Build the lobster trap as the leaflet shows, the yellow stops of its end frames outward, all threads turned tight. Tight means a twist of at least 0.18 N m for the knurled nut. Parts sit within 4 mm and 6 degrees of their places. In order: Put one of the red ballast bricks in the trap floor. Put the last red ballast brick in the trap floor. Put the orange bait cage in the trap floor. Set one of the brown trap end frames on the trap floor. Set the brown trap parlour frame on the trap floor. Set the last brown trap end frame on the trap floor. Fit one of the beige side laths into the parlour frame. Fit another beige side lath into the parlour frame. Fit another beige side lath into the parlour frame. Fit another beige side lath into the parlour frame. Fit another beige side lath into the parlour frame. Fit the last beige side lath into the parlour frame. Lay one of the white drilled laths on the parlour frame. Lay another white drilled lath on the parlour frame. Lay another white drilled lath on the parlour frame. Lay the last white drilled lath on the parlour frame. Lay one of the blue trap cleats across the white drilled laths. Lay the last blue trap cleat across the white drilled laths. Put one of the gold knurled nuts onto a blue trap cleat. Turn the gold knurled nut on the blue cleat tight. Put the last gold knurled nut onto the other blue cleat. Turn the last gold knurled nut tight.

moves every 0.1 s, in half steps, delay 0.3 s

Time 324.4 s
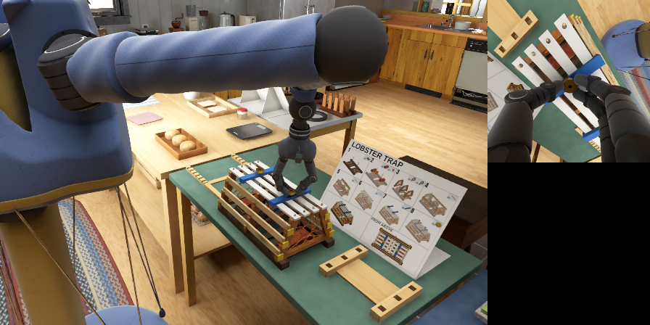C527 R541650498497600502403496523016t500479675i515519677m485518678e536524398

R494500501500596500500
R494500501500596500500t500513495i500490496m500490496e496522487
R494500501498596500500
R494500503498594500500
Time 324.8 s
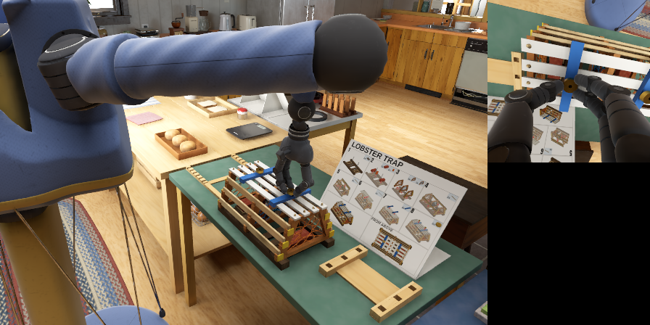C527 R540650497498600503442496582016t500480675i515519677m485518678e535527395

R494500503500594500500e497522484
R496498503500594500500
R496500503500596500500t500514494i500489496m500489496e498516490
R496500503500594500500
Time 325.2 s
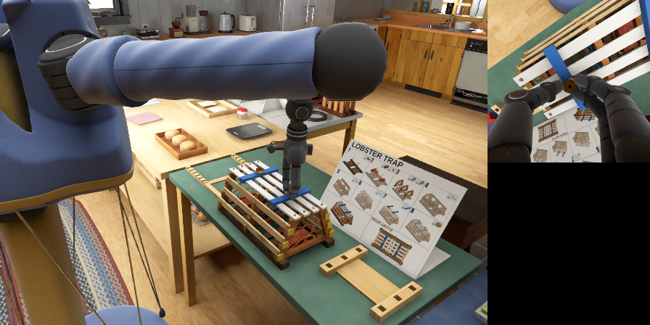C527 R540650497500600503509497600016t500479676i515518677m485518677e535529394

R497498505500594500500
R497500505500578500500t500508497i500494498m500494498e499514496
R496498503500542500500t500501500i500499500m500499500
R496498503t500499500i500502500m500502500
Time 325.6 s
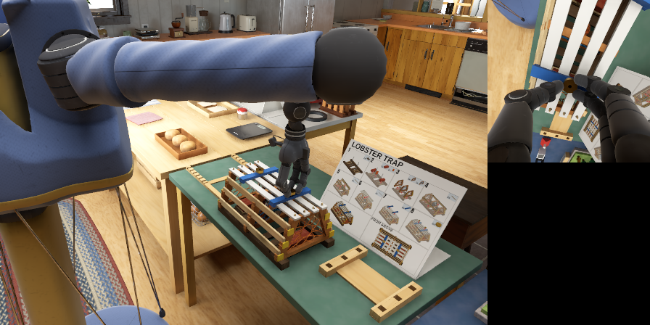C527 R540650497501600503564497577016t500479676i515518677m485518677e536531394

Rt500498500i500503500m500503500
Rt500498500i500503500m500503500
hold
Rt500499500
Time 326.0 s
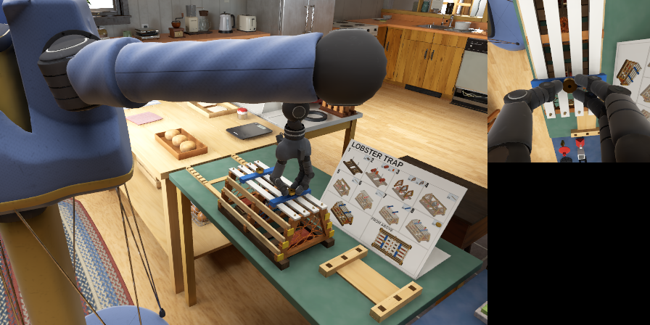C527 R540650497502600502591497542019t500477676i515519677m485519678e536531395

Ri500501500m500502500
Rt500499500i500502500m500503500
Rt500498500i500503500m500503500
Ri500502501
Ri500502501m500502500
hold
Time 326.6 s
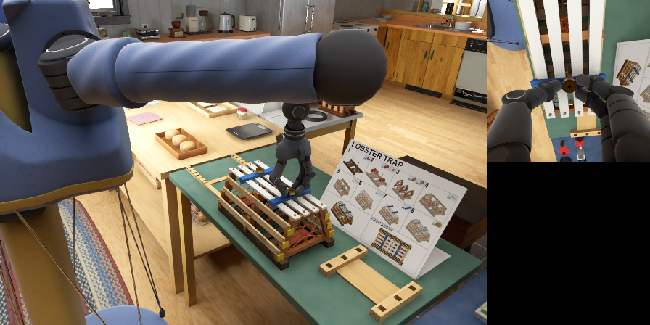C527 R540650497502600502591497542025t500475676i515522677m485522678e536531395

hold
R498496500500462500500
R498496500500424500500
R498496500500406500500e494502487
R498498502500406500500
R498498502500406500500
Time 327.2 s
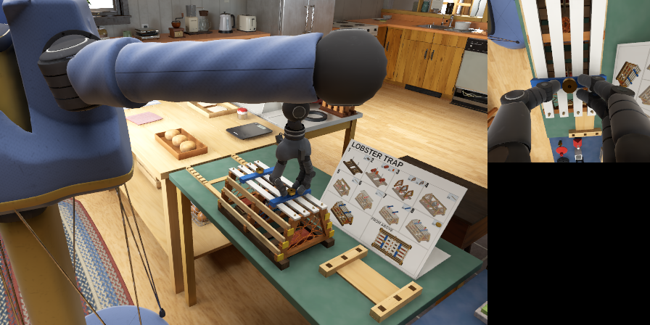C527 R540650497502600502586497551030t500473676i515525678m485526678e536531395

R498500500500406500500e496504489
R498500500500406500500
R498500502500404498500e497498494
R498500502500402498500
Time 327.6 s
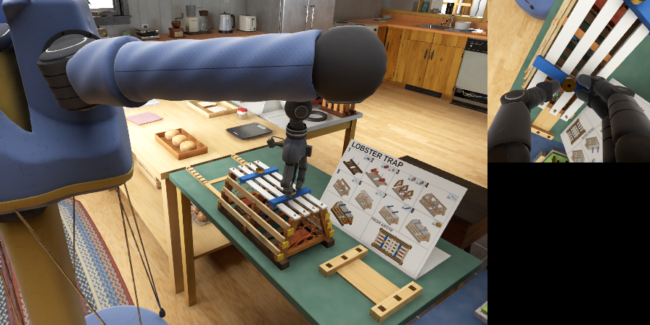C527 R540649497500600503534497594030t500473676i515525678m485526678e535530394

R499498504500402500500e499500496
R499498504500402500500
R499500504500402500500e500496500
R496500503500402500500
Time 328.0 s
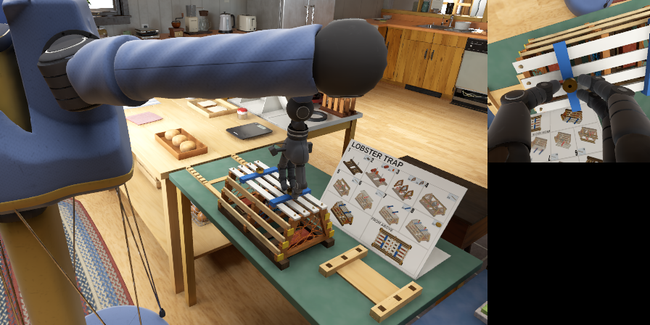C527 R540650497499600503465497593030t500473676i515525678m485526678e535527395

R496498503500402500500e500494502
R497498505500402500500
R497498505500402500500e501492506
R496500503500402500500
